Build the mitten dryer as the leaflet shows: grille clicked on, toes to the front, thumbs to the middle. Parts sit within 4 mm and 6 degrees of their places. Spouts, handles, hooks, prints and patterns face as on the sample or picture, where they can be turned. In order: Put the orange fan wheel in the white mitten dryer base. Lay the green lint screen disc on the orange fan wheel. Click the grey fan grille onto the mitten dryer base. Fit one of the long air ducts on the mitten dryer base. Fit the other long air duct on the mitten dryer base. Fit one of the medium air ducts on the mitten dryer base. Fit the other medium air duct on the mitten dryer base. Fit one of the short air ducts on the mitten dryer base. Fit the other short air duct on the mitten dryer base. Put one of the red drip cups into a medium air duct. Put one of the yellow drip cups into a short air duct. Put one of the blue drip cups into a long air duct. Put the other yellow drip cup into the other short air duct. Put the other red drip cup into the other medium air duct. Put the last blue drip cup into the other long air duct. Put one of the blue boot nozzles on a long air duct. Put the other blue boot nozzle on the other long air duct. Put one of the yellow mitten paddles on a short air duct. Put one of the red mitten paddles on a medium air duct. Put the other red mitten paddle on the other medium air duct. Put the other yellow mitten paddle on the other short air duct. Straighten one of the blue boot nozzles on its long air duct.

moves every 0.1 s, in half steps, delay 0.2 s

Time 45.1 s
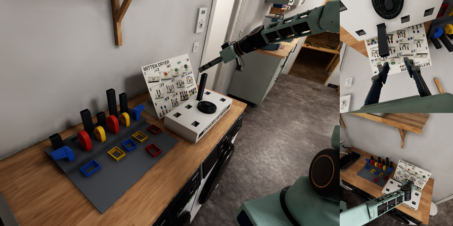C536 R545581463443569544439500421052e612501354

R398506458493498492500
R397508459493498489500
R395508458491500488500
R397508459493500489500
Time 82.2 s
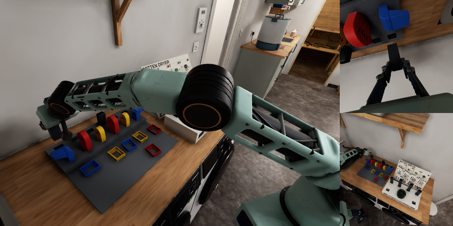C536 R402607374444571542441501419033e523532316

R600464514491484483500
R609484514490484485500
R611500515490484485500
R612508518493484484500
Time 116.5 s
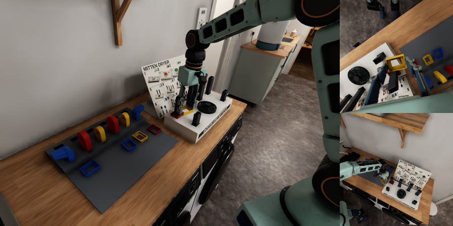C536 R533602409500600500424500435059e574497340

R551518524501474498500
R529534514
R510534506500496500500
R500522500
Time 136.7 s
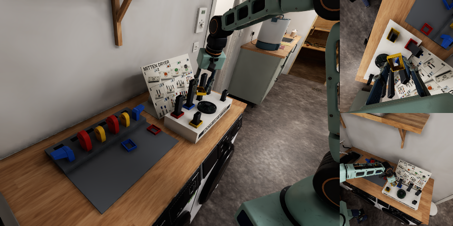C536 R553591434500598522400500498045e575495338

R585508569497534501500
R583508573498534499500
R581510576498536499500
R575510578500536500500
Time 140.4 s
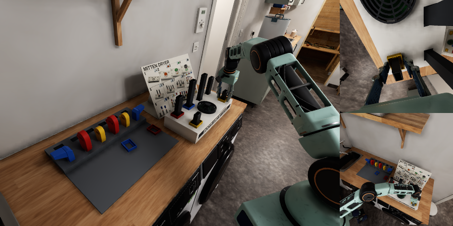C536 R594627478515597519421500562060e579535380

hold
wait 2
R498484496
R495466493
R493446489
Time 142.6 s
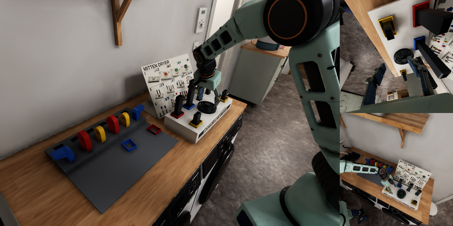C536 R551605421534585541423499564075e550502320

R408518440510498490500
R402522453510498490500e436554447
R397528466509498492500
R397532478508498493500
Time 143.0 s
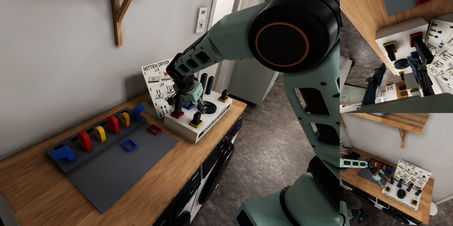C536 R533608410539578548422500563075e537510306

R399534488507498495500
R396538496505498496500
R397542503505498496500
R401548508504498498500
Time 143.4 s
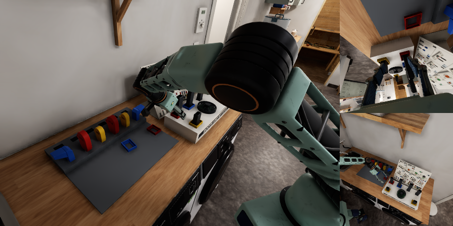C536 R511615407543573553422501562075e525526304

R409556510504498498500
R434566515
R458574517502498501500
R482560515
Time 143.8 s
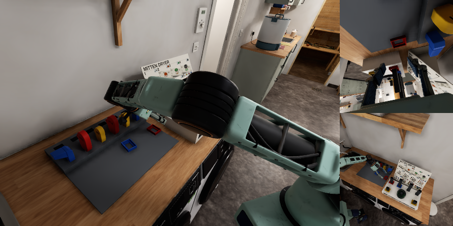C536 R492627409545571555421502562075e516545311

R494542510502498501500
R500520504
hold
hold
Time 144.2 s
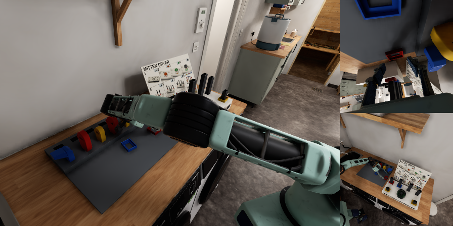C536 R489637412544570556421501561075e514553314

R502500501
hold
R501506503
R502516504
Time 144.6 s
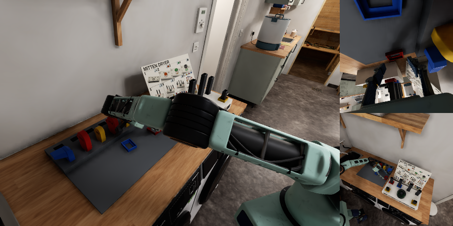C536 R489637412544570556421501561075e514553314

R504526505
R506530506
R503524506500500500480
R502516504
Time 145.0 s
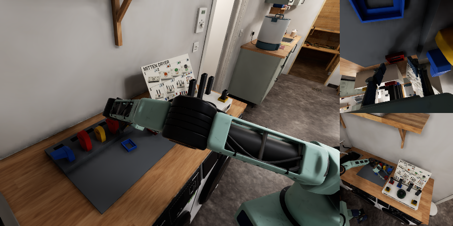C536 R490641413544570556421501561075e514555315

R502508501
hold
R500502500
hold
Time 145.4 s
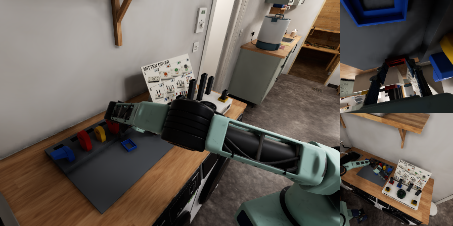C536 R490644413544570556421501561059e514557316

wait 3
R500486500
R500468500
R502442501
R505422503
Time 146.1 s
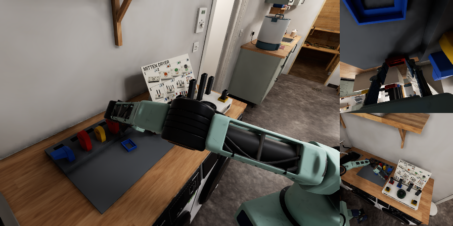C536 R490641413544570556421501561059e514555315

R509406505500496500500
R515398506501492498500
R525396509501490498500
R531400513501488498500
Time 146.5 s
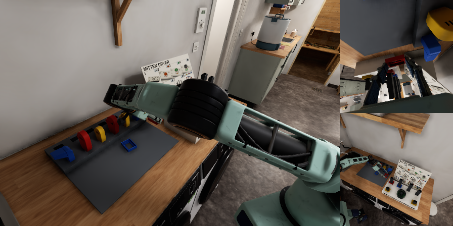C536 R492621414542570558419500558059e518541312

R540406518503482499500
R549410523503478499500
R557416526503474499500
R565424531504472498500
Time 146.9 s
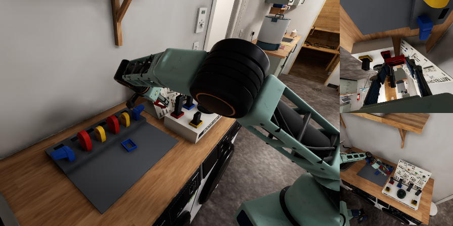C536 R503598419532569564411500545059e527522307

R571434534504468498500
R574442536501466498500
R576452541501466498500
R573458549501466498500
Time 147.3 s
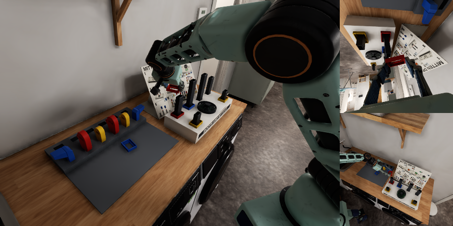C536 R516586425518568571403500524059e544504304

R572466555500466500500
R572472560497466501500
R560480555497470501500e581468551
R551486552498474499500e565480547
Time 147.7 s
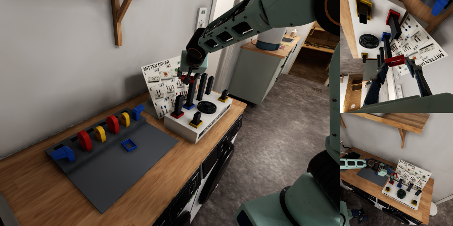C536 R534578438497569572400501496059e564492312

R542492547498478499500e558488547
R539494548498480499500e556494548
R539496548498480499500e551498548
R539498545498480499500e549500547
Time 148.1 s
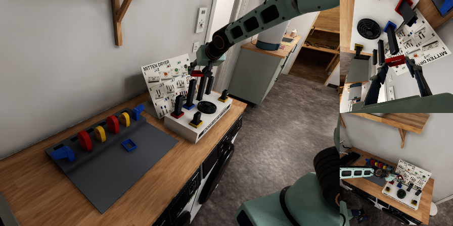C536 R542576447487570570402501481059e577489323

R541500549497478498500e547504550
R546504556496476500500e543512557
R548504562497474501500e544518564
R553508569498470499500
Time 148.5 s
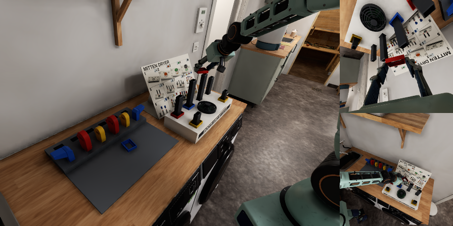C536 R552577459475572564407500463059e587491334

R558510579499468497500
R563514587500466500500
R560518588502464501500
R557522586503464502500
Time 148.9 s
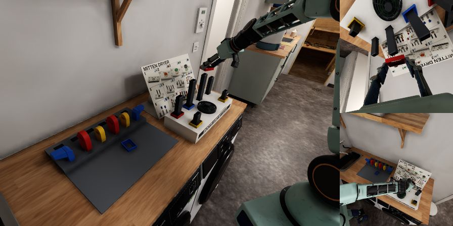C536 R563579474462574556417500444059e598499352

R557528586503466502500
R547542571503472502500
R534556549503480502500
R516554528503490502500
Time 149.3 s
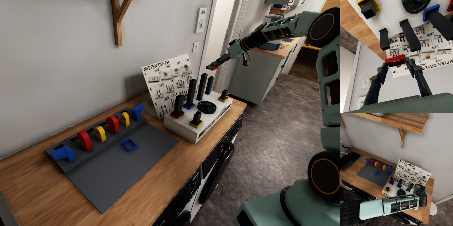C536 R575585491448573545434500425059e610519373

R506542510
R501524503
hold
R498502499
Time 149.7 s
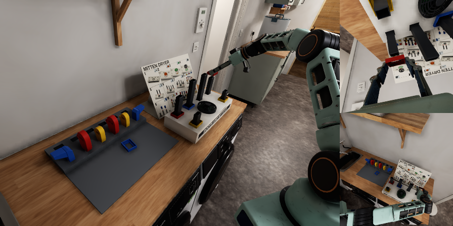C536 R577595494445571544438500422059e613527378

hold
hold
R502504501502500504500
R503508499506500506500
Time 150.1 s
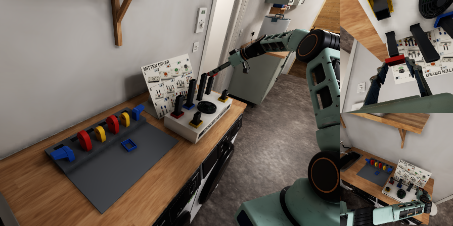C536 R577595494445571544438500422059e612527378

R504514498505500507500
R504516498503500506500
R500520500502498504500
R502522501
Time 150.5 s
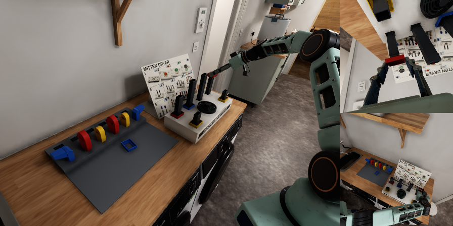C536 R577598494442567546438500422059e616527377

R502530501
R500542500
R498556499
R500564500
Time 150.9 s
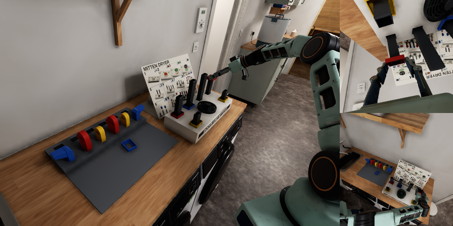C536 R577606494441567546438500421059e617530379

R500568500
R500568500
R500556500e500526512
R502544501
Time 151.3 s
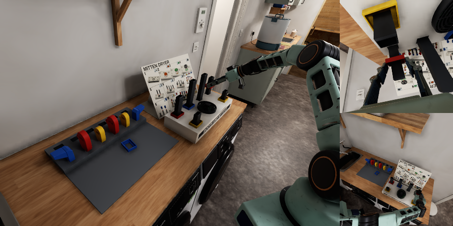C536 R577620494441567546438500421059e619537382

R500532500
R500524500
R500514500
R500506500
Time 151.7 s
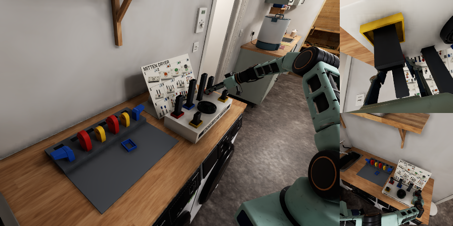C536 R577627494441567546438500421059e620541383

hold
hold
R500500500500500500515
hold
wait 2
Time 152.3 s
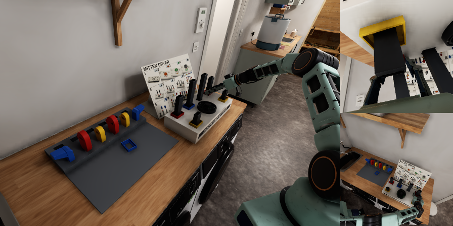C536 R577627494441567546438500421061e620541384

hold
hold
hold
R508488493
R520476486
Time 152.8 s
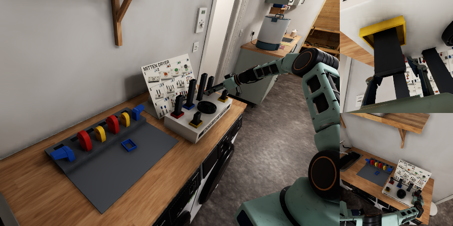C536 R577627494441567546438500421074e620541384

R534462473
R540452463500498500500
R538440446500494500500
R526434430498490499500
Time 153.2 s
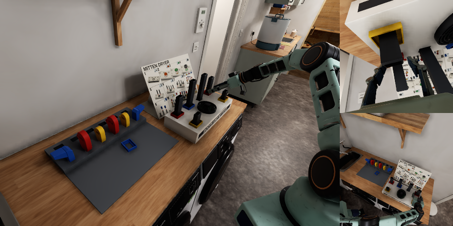C536 R583620489441566546438501421074e624533379

R503438419498482499500
R476448413498476499500
R454462411498472499500
R440470412498468499500
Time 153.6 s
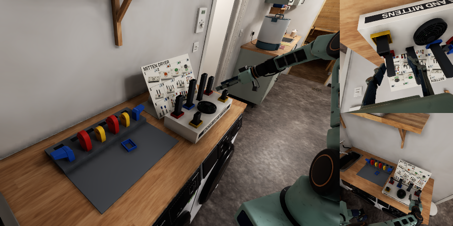C536 R585607472437567539447501415074e628518367

R433474416497468498500
R431478415496468495500
R429480415497468494500
R427480419497468494500
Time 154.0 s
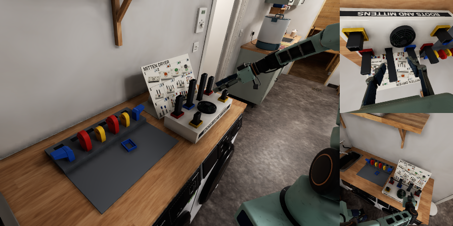C536 R571601454431569524468500405074e624510361

R426482421496468491500e456472480
R425484422497468489500
R421486425498468487500
R421490425499470486500
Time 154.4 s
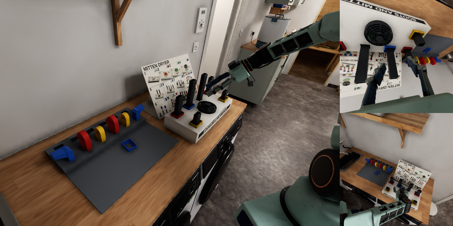C536 R555597436433574507490500400074e616503356

R418494430501470482500
R415494431502468480500
R414498437502470480500
R413502439503472483500
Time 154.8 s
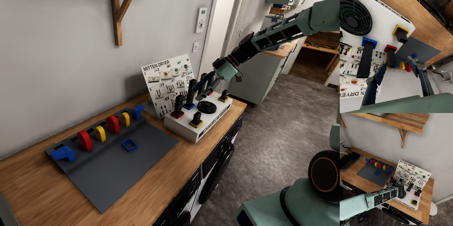C536 R537595421443582492514500401074e605499352

R411504442503472486500
R409506446502472488500
R404512450503472490500
R402516453503472495500
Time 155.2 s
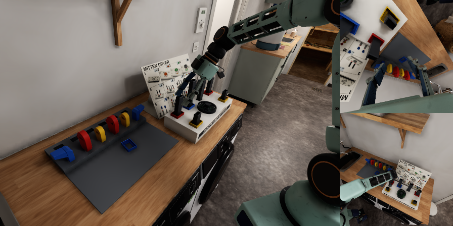C536 R518596408456588483534500406074e593500353

R400518457502472497500
R402520462500474500500
R404530466499478502500
R409540469498480503500
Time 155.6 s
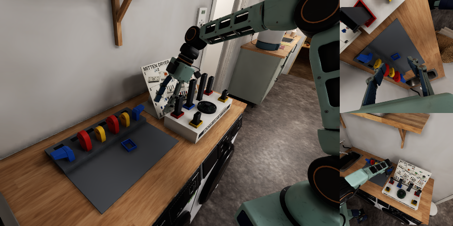C536 R496600399463590476554499416074e580507358

R415558472500482504500
R427574474500484504500
R444586477500488504500
R457592482499492502500
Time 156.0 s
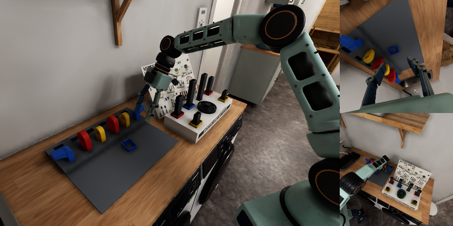C536 R478612393466589470565499424074e567519365

R471590486
R479584488501500503500
R489564491501500503500
R494542494
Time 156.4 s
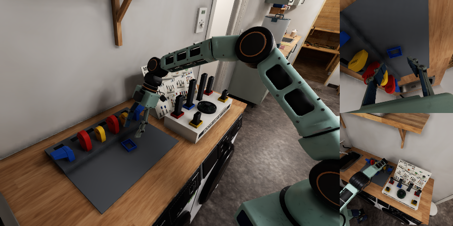C536 R470633389466588467568499427074e560531369

R497520498
hold
hold
hold
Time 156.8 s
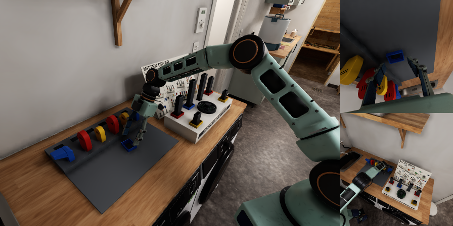C536 R469637389466588468568499427074e559534371

hold
R500510500
R499522497
R496530495
R496530495500498500482
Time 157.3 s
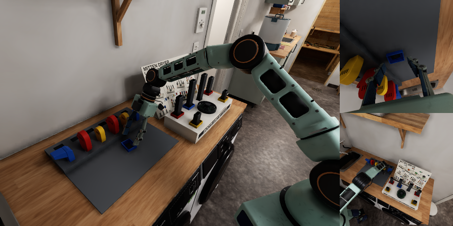C536 R469639389466588468568500427074e558535371

R498524499
R498514499
hold
hold
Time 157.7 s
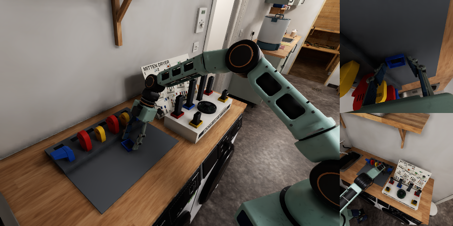C536 R469644388466588467569499428062e557538372

R500502500
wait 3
R500486500
R503468502500502500500
R512442511500506500500
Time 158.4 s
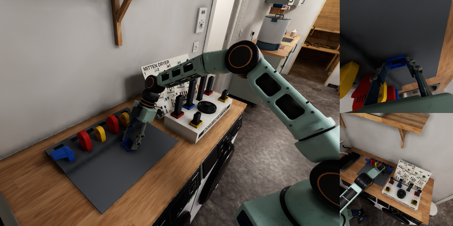C536 R469644388466588467569499428059e557538372

R522428522500510500500
R538420538500516500500e537442484
R551424548500522500500
R558428556500526500500
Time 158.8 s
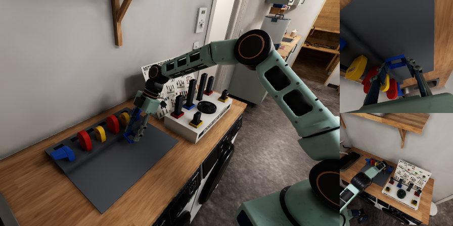C536 R475627394463589472561500421059e563527369

R559432559498528499500
R561434563498528499500
R564436562498528499500
R564438562500528500500
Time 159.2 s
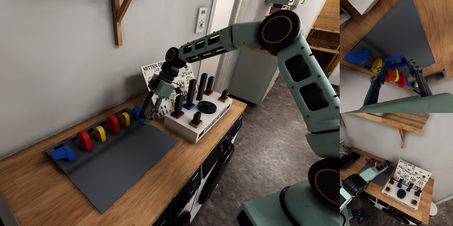C536 R486614405459588479545500411059e574516366

R565440563500530500500
R565442563500530500500
R566444566500530500500
R568446567500530500500
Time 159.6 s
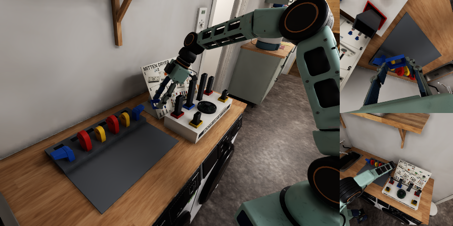C536 R501601419455588488524500403059e583509362

R568450567500530500500
R570452568501532498500
R571452569500534500500
R570454570500532500500
